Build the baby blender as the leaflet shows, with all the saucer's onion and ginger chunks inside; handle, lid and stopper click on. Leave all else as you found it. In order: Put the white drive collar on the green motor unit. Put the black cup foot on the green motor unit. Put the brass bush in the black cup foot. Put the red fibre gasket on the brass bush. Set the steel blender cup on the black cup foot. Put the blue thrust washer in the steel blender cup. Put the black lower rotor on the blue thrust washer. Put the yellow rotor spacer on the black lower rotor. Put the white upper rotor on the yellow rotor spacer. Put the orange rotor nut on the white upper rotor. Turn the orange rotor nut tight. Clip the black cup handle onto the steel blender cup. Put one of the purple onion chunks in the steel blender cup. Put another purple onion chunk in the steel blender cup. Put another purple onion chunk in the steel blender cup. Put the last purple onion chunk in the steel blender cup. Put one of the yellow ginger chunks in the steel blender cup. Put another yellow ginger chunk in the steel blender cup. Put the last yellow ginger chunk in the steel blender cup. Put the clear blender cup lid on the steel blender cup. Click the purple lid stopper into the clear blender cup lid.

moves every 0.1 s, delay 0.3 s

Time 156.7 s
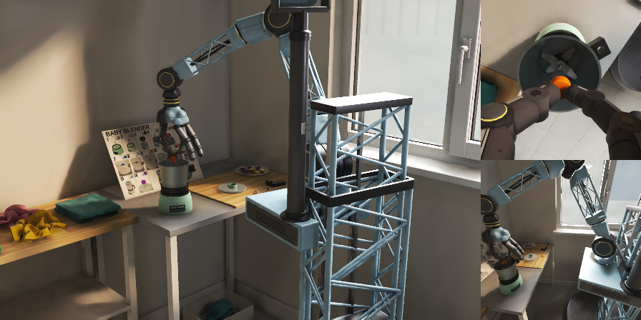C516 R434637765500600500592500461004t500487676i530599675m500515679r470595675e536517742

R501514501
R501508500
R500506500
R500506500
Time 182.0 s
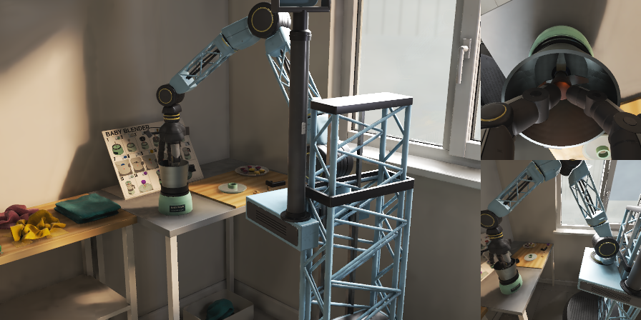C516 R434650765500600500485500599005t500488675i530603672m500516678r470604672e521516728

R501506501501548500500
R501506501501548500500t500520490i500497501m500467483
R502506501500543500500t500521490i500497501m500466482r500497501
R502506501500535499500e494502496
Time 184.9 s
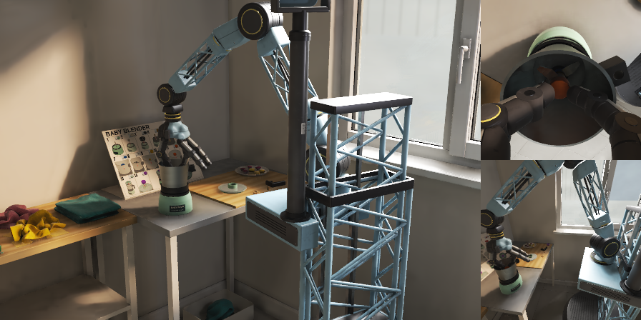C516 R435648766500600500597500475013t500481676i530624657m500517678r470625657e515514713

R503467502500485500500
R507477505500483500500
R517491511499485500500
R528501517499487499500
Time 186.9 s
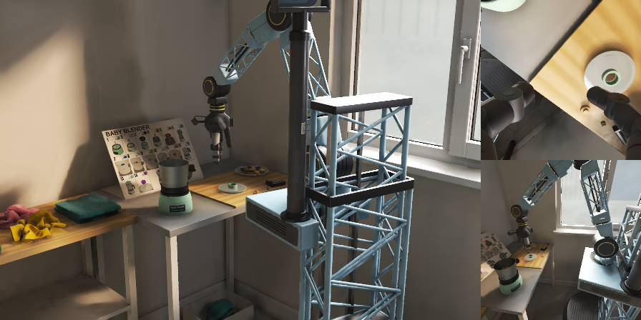C516 R480649796500600500492500600070t500453676i530625657m500546678r470625657e539509725

R534516522500464500500
R534516521500464500500
R533515521500463500500
R531514520500462500500
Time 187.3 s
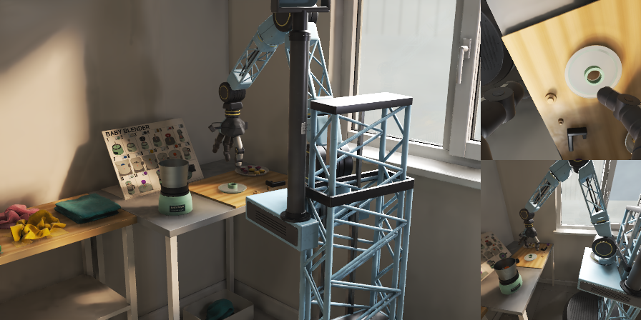C516 R495656805500600500443500582086t500444676i530625657m500554678r470625657e545511733

R529514518500461500500
R527513518500460500500
R526512517500460500500
R524512516501459500500
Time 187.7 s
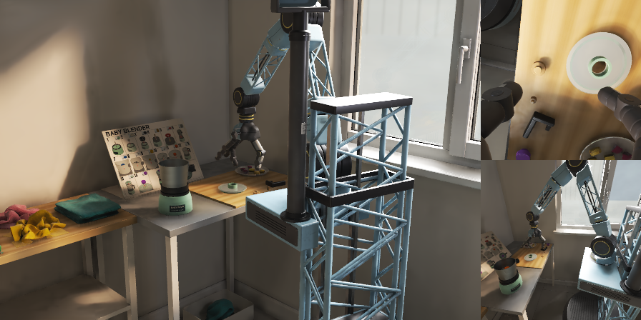C516 R508662814500600499408500538087t500444676i530625657m500554678r470625657e552513742

R523511514501459500500
R520510512500461500500
R517509512500466500500
R520510514500478500500e508507511
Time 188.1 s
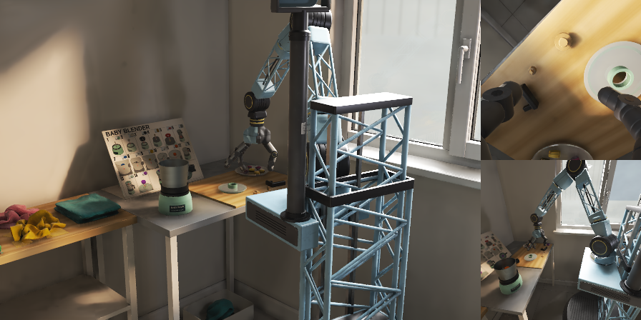C516 R517667820500600500401500486087t500444676i530625657m500554678r470625657e561517749

R525512517500490500500e501506510
R531517520500496500500e500508513
R535520522500498500500e503511516
R529517518501498500500e500509513
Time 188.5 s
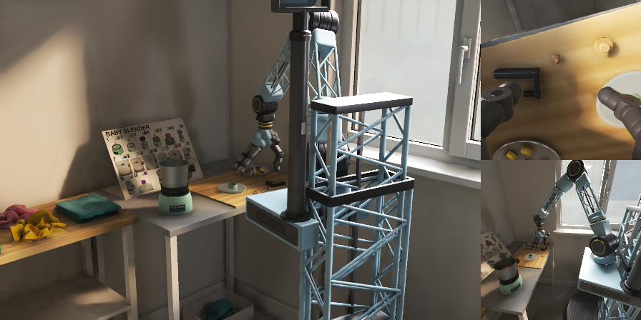C516 R528672827500600499412499452087t500444676i530625657m500554678r470625657e565520755

R517512511501497499500
R507506505501497499500
hold
hold
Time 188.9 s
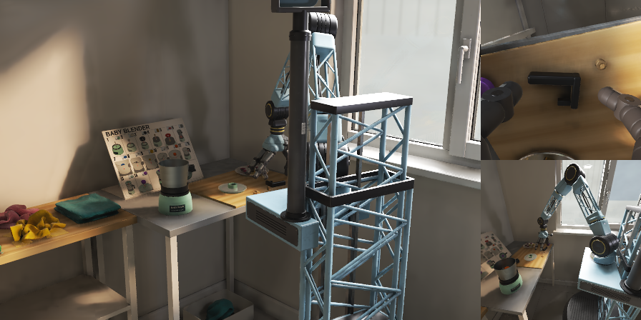C516 R538679834500600500414500448087t500443676i530625657m500554678r470625657e566524761

hold
hold
hold
R500504499500501500500
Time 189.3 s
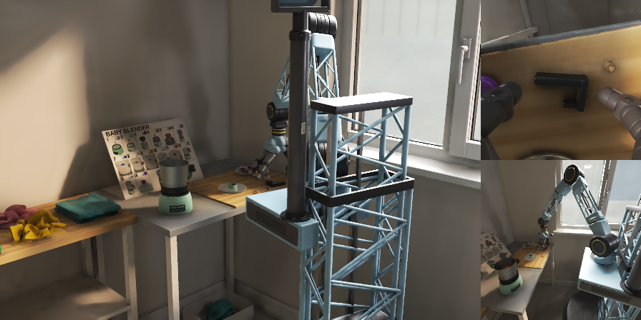C516 R538679834500600500415500448087t500443676i530625657m500554678r470625657e566524761

R501508498
R501514498
R500516499
R500513499
R500508500
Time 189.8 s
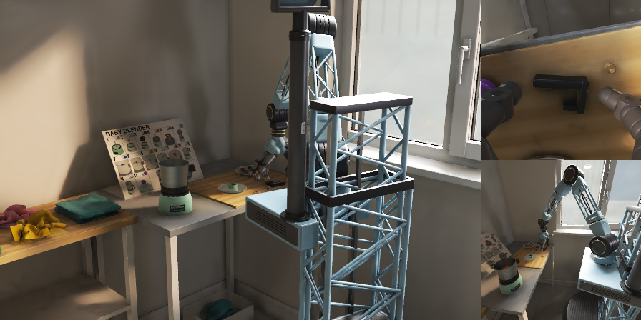C516 R538681833500600500414500448087t500443676i530625657m500554678r470625657e566526763

R500504500
hold
hold
Rt500502500m500498500
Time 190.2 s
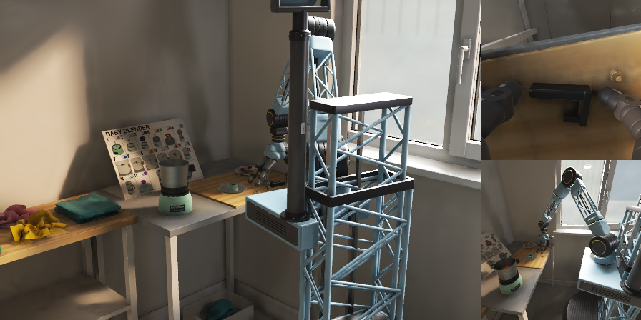C516 R538686833500600500414500449087t500443676i530625657m500554678r470625657e566528765

Rt500505500m500495500
Rt500509500m500491500
Rt500511500m500489500
Rt500501500i500500501m500498500r500499501
Rt500502500i500497503m500497500r500496504
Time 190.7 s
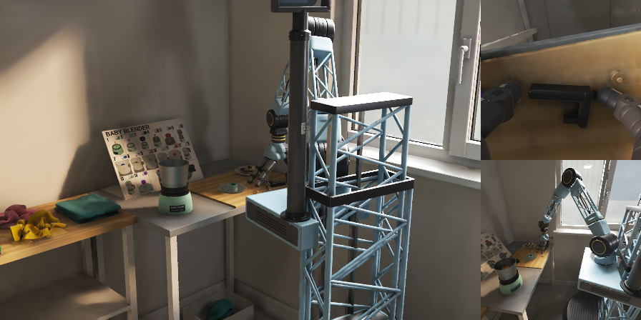C516 R538686833500600500414500448082t500446676i530625657m500551678r470625657e565528765

Rt500502500i500495504m500496500r500495505
Ri500493506m500496500r500493506
Ri500494505r500497503
hold
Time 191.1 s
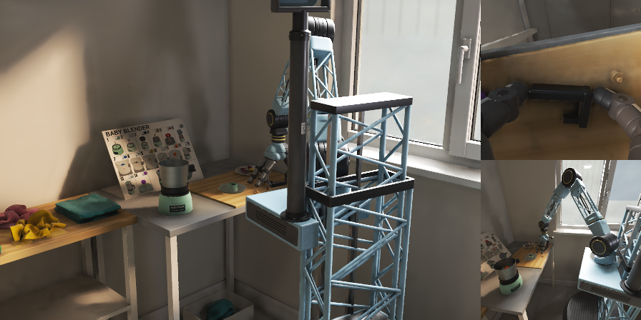C516 R538686833500600500414500448072t500451676i530624658m500546678r470623658e565528765

Ri500497502r500499500
R500498500t500504499m500495499r500499500
R500493500t500506499i500494504m500491499r500496503
R499486499t500507499i500492505r500492506
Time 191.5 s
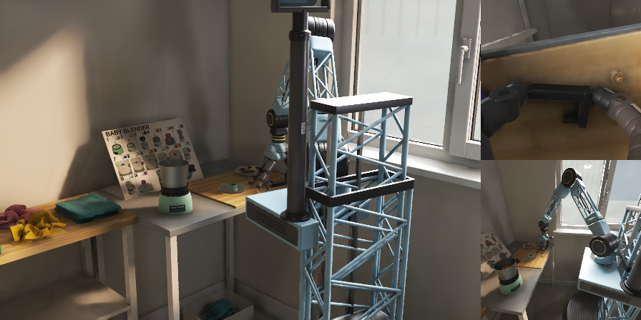C516 R538686833500600500414500448070t500451676i530617663m500545678r470619662e565528765

R495477495499500501500i500492505m500490499
R489472490498500503500i500492505r500492505
R480469481497500506500i500492505r500492505e497483475
R472468474495500508500i500492505r500492505e496482473
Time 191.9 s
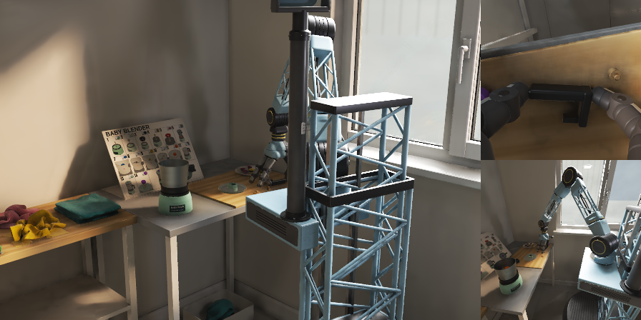C516 R538682833500600500414500448068t500452676i530610668m500544678r470613666e566525762

R466466469494500509500i500491504r500492505e498483472
R466466468494501509500e500484472
R466466468493500510500i500495502r500496502e499485472
R465465468493500511500e499486474
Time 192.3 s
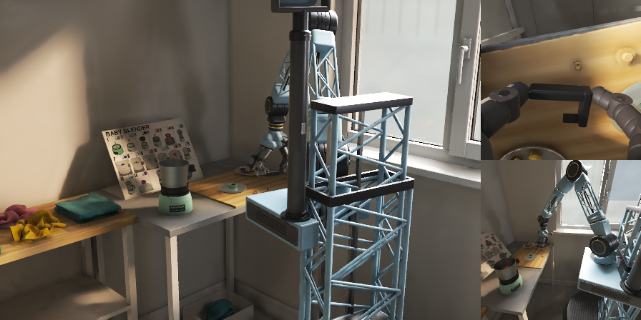C516 R526667822490599494415488449068t500452676i530600674m500544678r470603673e565517750

R467467470493500511500e499488475
R470469473494500510500r500498501e499490478
R478476480495500507500e497493483
R485483486497500504500e496495488
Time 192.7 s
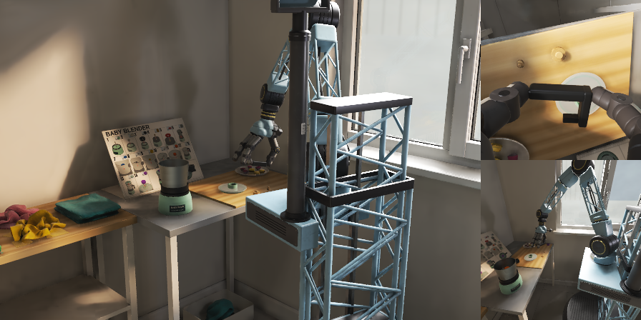C516 R514654810477597487417474450068t500452676i530595676m500544678r470599675e565511738

R486488487498500503500
R483490484497500504500
R475489476492500513500
R467488468486500522500e504503506
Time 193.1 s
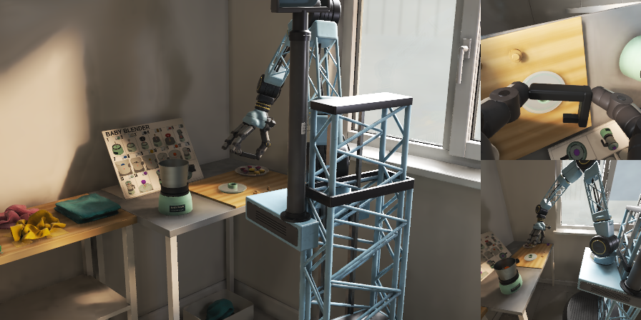C516 R505645802470594482420465452068t500452676i530595676m500544678r470597676e563508731

R463488465483499528500e501506514
R459488462482499530500e501509522
R456487461482500531500e504512530
R456488460481500531500e501516537
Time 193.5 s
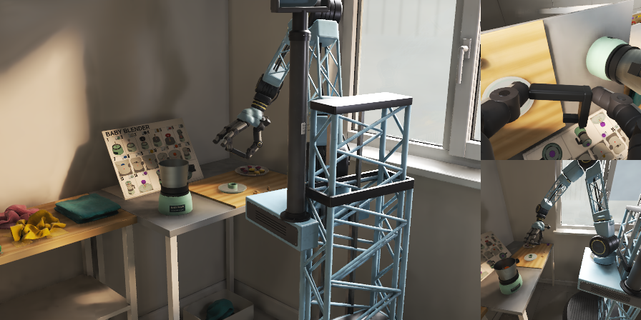C516 R493640790451581470430442458068t500452676i530595676m500544678r470597676e564509732

R461491464482500530500e494521542
R469494471483500527500e492526546
R475496476484500526500e496532552
R475496476487500521500
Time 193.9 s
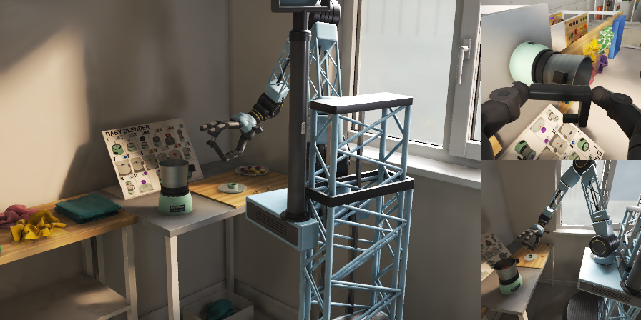C516 R472633771421538451468408480068t500452676i530595676m500544678r470597676e563514745

R471495474491500514500
R474496474495499507500
R482500482498500504500
R491502491
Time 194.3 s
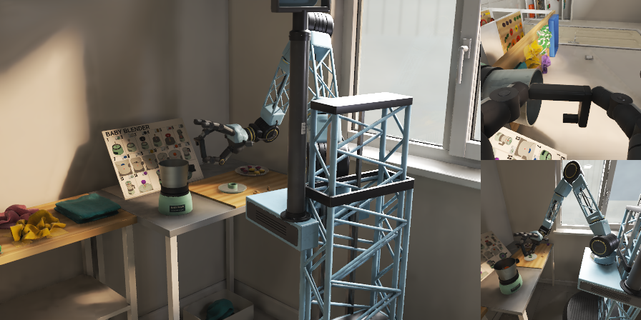C516 R460630761415505447496400498068t500452676i530595676m500544678r470597676e561525761

R497501496499500501500
hold
hold
R497504498
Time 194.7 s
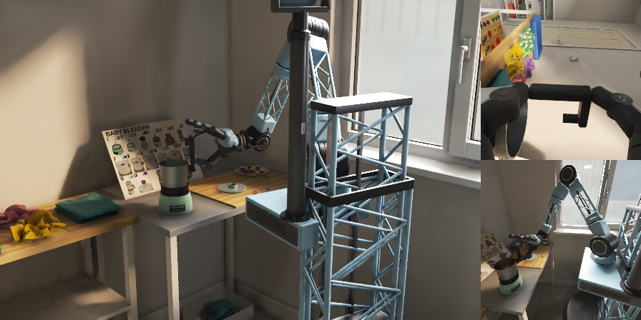C516 R455630756415501447500400500068t500452676i530595676m500544678r470597676e558527764

R493509495
R487517493500501501500
R485524491
R487529493500501500500
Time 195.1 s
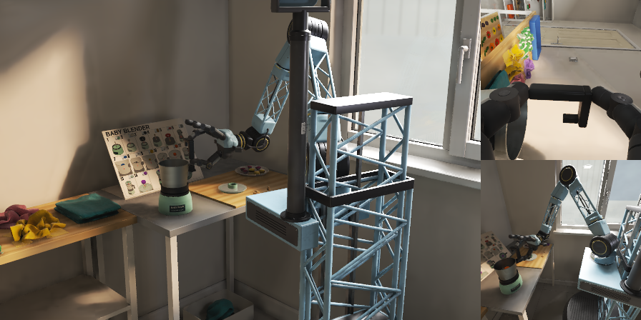C516 R454631755415500447500400500068t500452676i530595676m500544678r470597676e557528766

R491529497
R494527501
R496523503
R497517503e493513510
